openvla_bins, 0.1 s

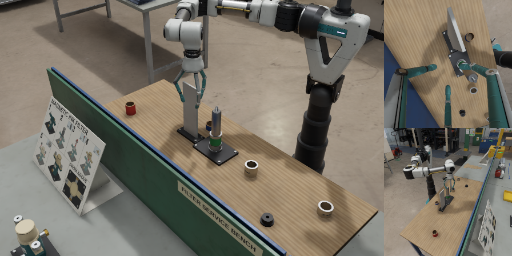R 6 -110 1616, 2 80 60, 98 11 -17, 68, tips 0 -40 200, 35 20 200, -35 20 200. Base. Camera 1968, -1 -80 -60

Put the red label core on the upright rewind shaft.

110 127 132 128 128 128 99 128 128 128 128 128 128 128 128 128 128 128 128
